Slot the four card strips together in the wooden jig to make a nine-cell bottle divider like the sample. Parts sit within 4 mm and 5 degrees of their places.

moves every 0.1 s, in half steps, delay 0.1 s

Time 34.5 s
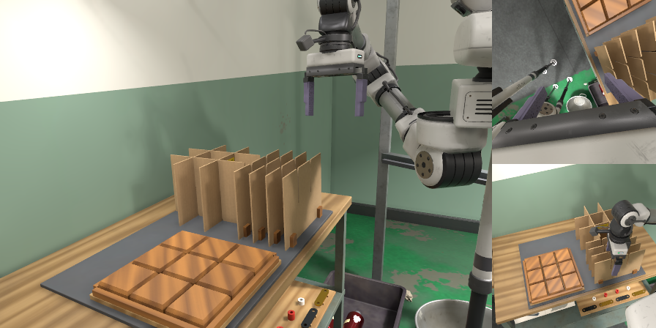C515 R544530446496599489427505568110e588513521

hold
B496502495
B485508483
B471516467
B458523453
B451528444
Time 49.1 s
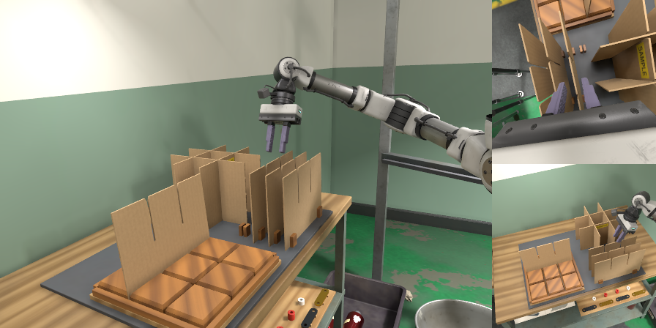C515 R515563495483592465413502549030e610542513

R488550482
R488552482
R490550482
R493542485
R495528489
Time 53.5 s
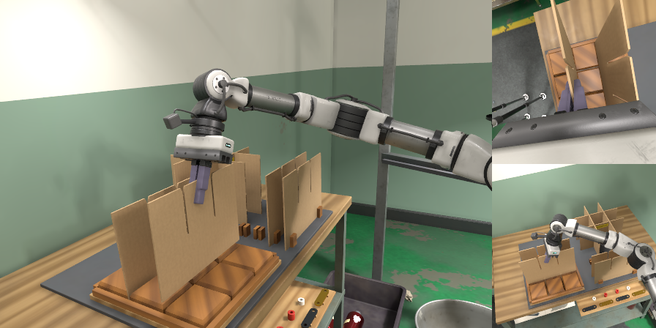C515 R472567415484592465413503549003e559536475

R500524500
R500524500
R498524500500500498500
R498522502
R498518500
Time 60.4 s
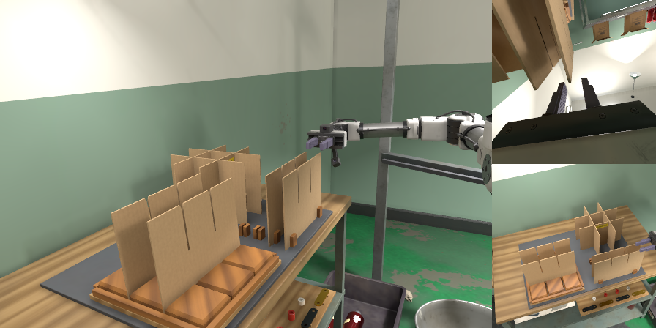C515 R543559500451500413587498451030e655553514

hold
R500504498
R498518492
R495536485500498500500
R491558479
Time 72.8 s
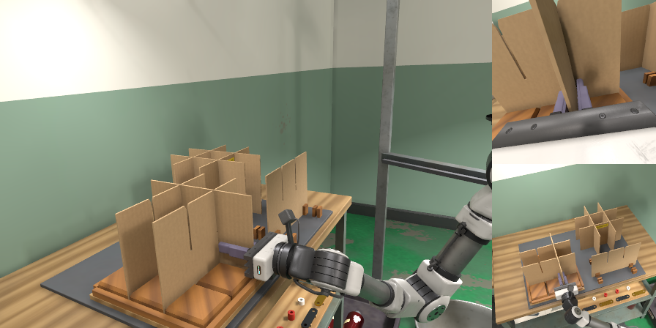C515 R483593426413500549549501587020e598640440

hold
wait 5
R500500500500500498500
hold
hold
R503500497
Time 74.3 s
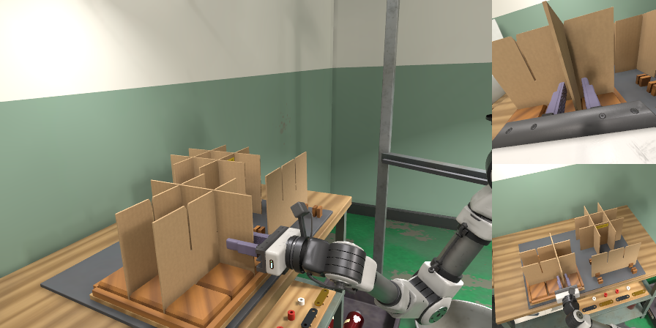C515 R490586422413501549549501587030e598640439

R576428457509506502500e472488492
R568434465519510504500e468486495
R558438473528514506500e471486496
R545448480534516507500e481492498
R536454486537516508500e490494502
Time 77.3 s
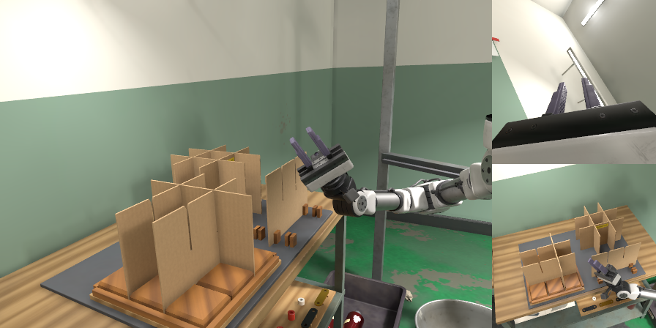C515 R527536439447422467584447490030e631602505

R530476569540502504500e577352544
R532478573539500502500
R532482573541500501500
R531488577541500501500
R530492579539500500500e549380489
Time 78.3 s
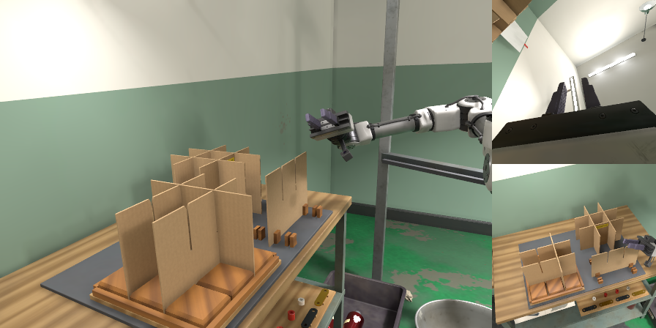C515 R540534478448462424585469458030e660542512

R499546580539498502500
R491556578542498503500
R481564574540498506500
R477566564536498506500
R475564555530498506500
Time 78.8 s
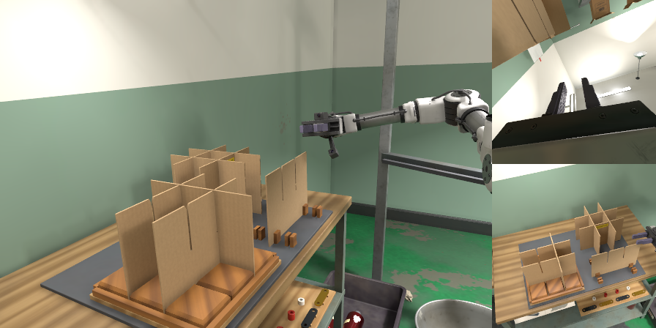C515 R538548498450489414587488452030e651537513

R478550540524500505500
R483534526517500502500
R492518512
hold
hold
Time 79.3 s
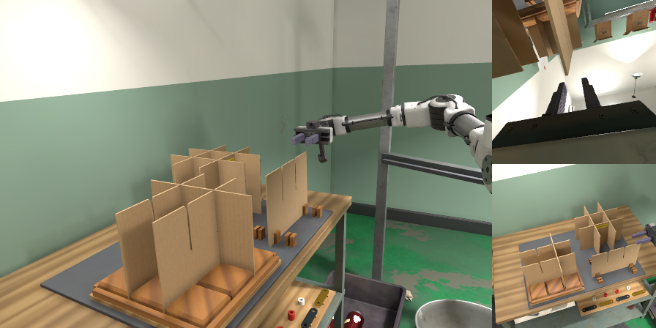C515 R534558506451500413587498451030e642541515

hold
R496518493e496500501
R493540485500498502500
R489566480
R489582478
R489586478
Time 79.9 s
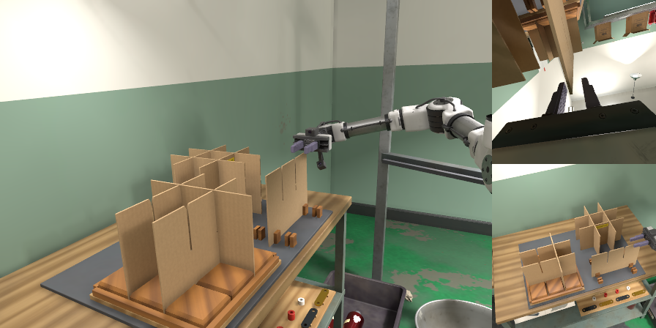C515 R533565503452500412588499452030e641544516

R490580482
R493562487
R494544491e490518502
R497522495
hold
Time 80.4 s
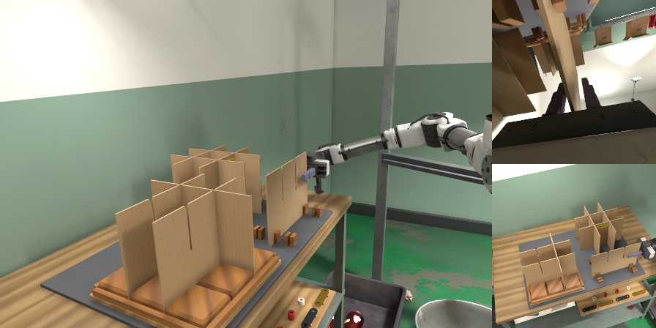C515 R531582499452500412588499452030e639554517

hold
hold
R500500500500500498470
hold
R500500500500500500500
hold
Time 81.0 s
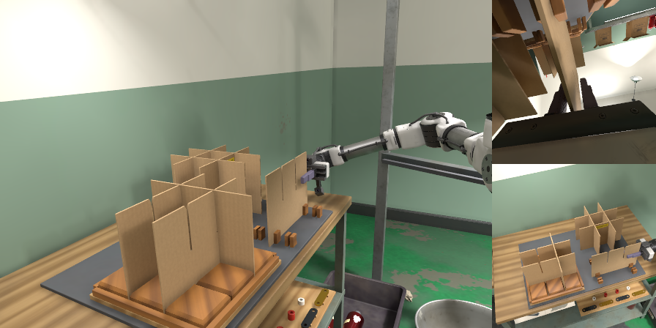C515 R530583498452500412588498452017e638553517

hold
hold
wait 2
R498478502
R498454500
R500422500498500500500
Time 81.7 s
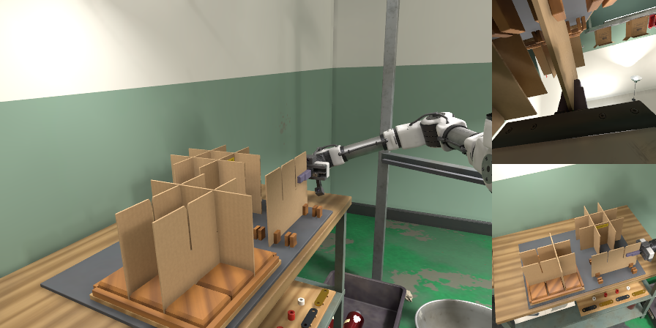C515 R531582498452500412588498452003e639553517

R499404496492500500500
R499402494479500498500e507470496
R498412492466500495500e509484496
R497426488460500494500
R497434488460498494500
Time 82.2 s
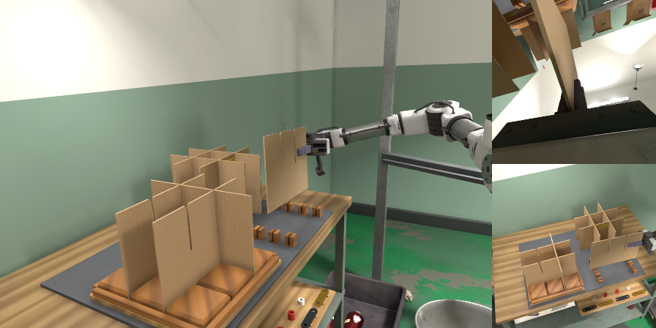C515 R530561497452490413588490453003e641545516

R495442485460498494500
R495446485459498493500
R494452481459498493500
R494454481460498494500
R491456477460498496500e506518501
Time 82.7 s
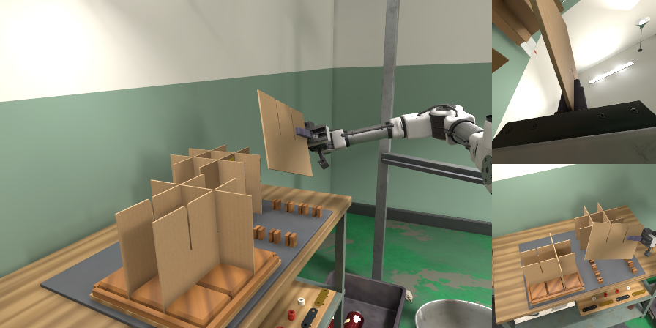C515 R529546494451464420587469461003e644548516

R489458478460498496500
R488460474460498494500
R488462472460498494500
R487464470460496496500
R487466468460496496500
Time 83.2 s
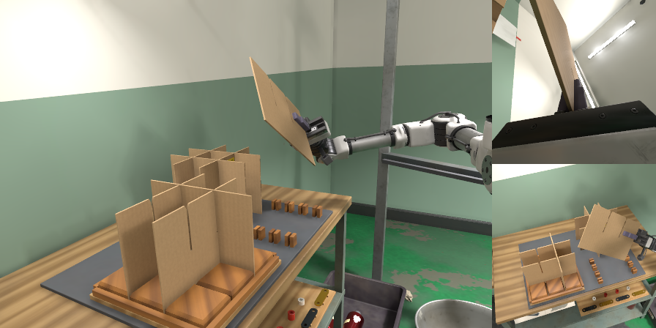C515 R526535487450441436585453477003e645555516

R484468465460496496500
R483468461460496496500e484548500
R480470457460496496500e473554498
R478472456460496496500e466564495
R477474452460494496500e457568493
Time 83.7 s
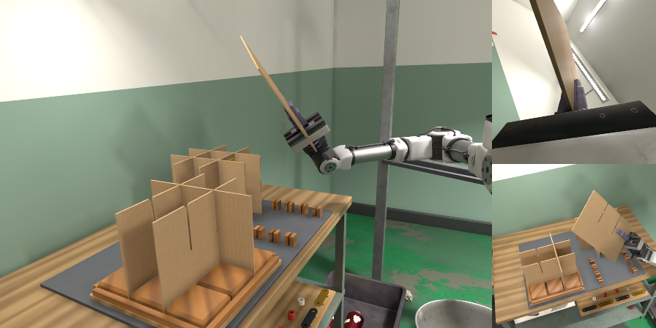C515 R522526478450424459584446498003e642567516

R474474448460494496500e448574489
R471474443460494496500e433578482
R468474439460494496500e419574477
R463474434460494494500e405566470
R461476433460494494500e394554464
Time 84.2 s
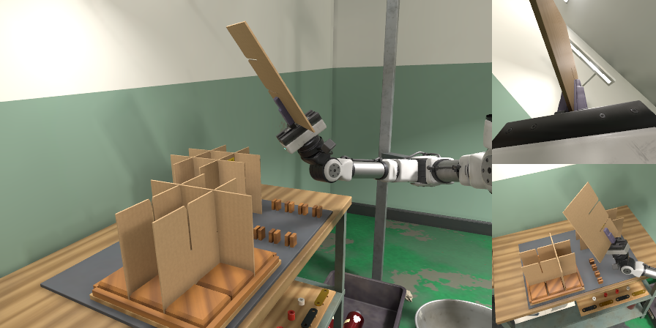C515 R516519464448416484581446521003e627585512

R457476427461494492500e385538460
R455476426461494490500e378520455
R451476425461496488500e371506446
R448478423462496488500e371496436
R447480426464496485500e375490427
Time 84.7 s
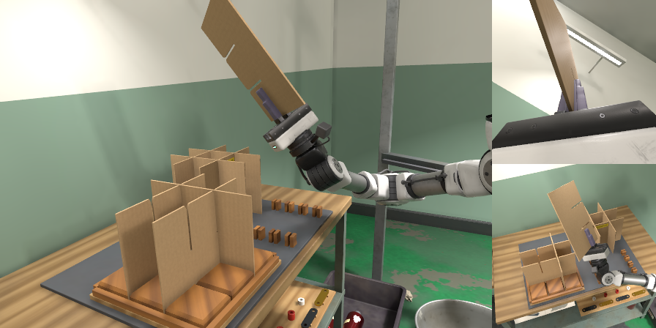C515 R505512446442419511576451543003e597594502

R446484430464496485500e382486420
R447488434464498483500e391484413
R448492440464498483500e405484410
R453500445463498481500e417480410
R454510451463500481500e429484411
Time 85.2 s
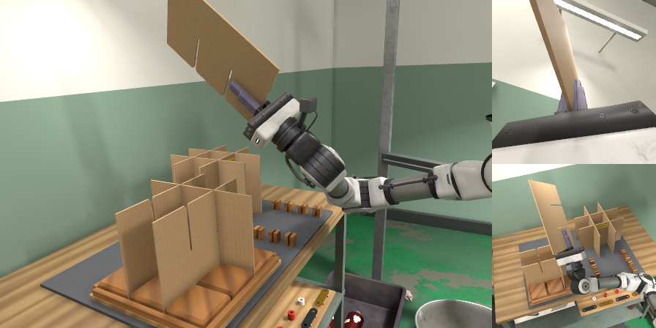C515 R491509429431435532568458560003e568590481

R460518456466500483500e442490414
R460526460466498483500e456496420
R465536463464496483500e465500424
R468544464462496486500e472506428
R472554465462494486500e481514434
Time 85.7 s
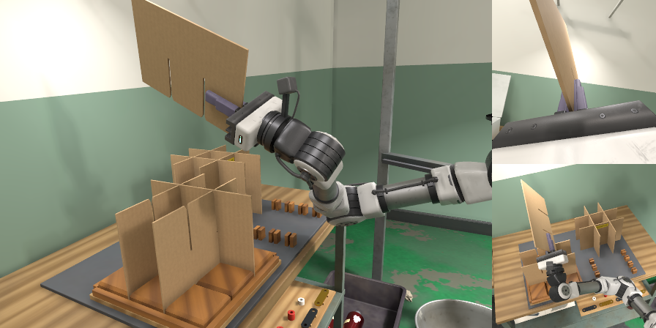C515 R481514418422460548561468573003e554588460

R474560465462494488500e490530428
R476566466462492488500e500546424
R478574466464490487500e508556425
R481574469467490491500e515554437
R486568472472492492500e516544451
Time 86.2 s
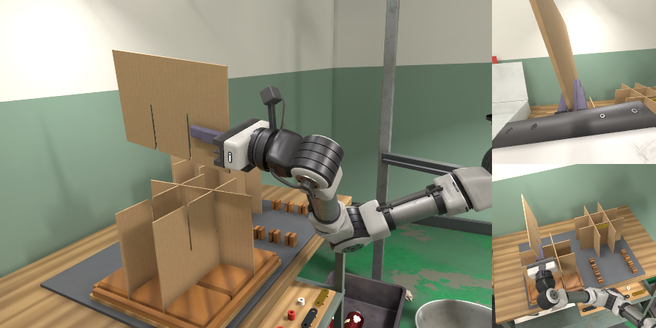C515 R474530409415487551553487584003e552596441

R489550480478494495500e512528471
R495534487485496497500e507516486
R499516494
R500506498498498498500
hold
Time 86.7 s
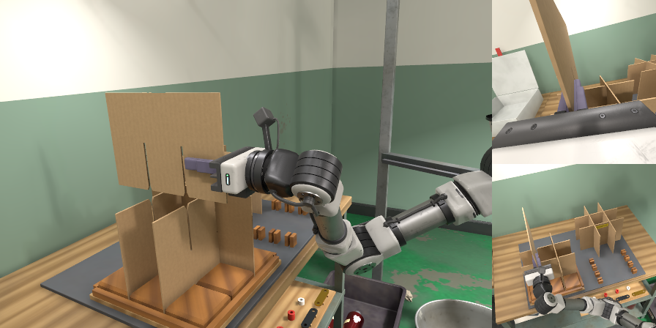C515 R472541404413499548548500587003e555603434

hold
R498512509500502502500
R495524515
R497532515
R499534506
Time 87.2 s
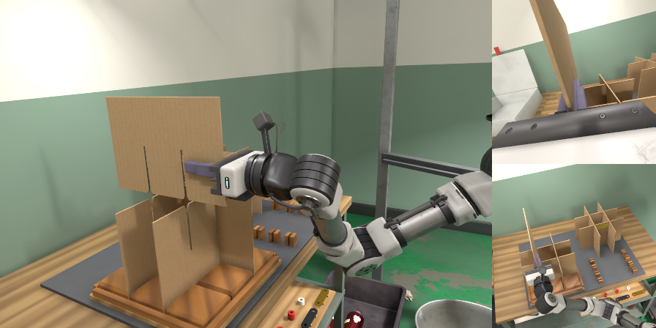C515 R472544406413499549549500587003e556605435

R500540500500500502500
R500548500e522528507
R500558500e527532510
R498566502e530536508
R498572500e531538503
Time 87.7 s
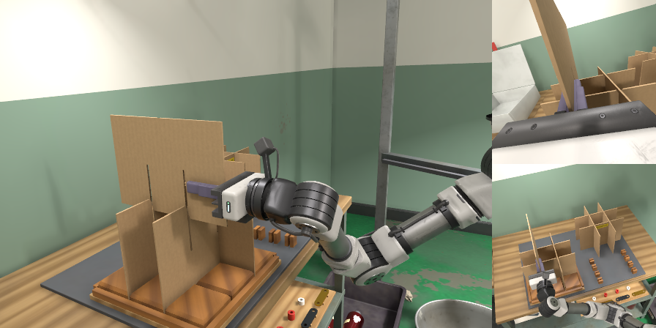C515 R472554407413498548548501587003e562612437

R498568502e529534504
R498558500
R498548500
R498548500
R498550500
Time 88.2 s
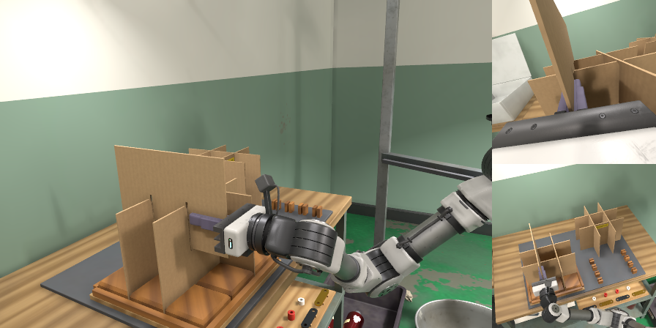C515 R472569406413498548548501587003e569621438

R498556500500500498500
R498562502e525522503
R498562502e524520505
R497558503497500497500
R497550503
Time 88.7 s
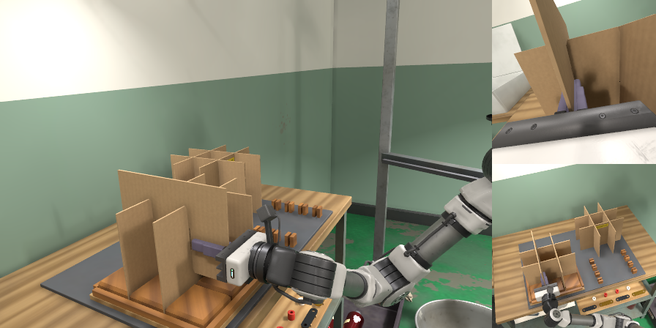C515 R472583406412498548548501588003e576627438

R497544503
R497536503499500496500
R497532503
R499520504
hold
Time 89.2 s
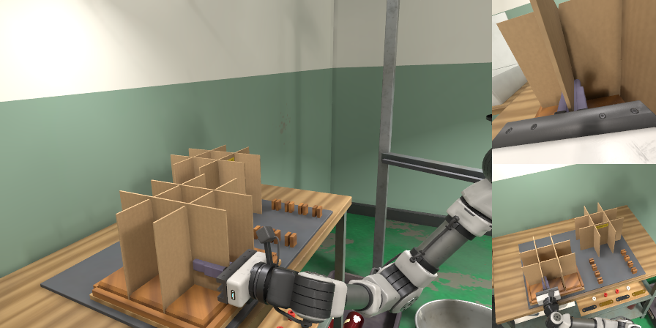C515 R471592406412500548548501588003e580630437

hold
R498502500500500500500
hold
hold
hold
R500500500
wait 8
R500500500500500500527
hold
hold
hold
hold
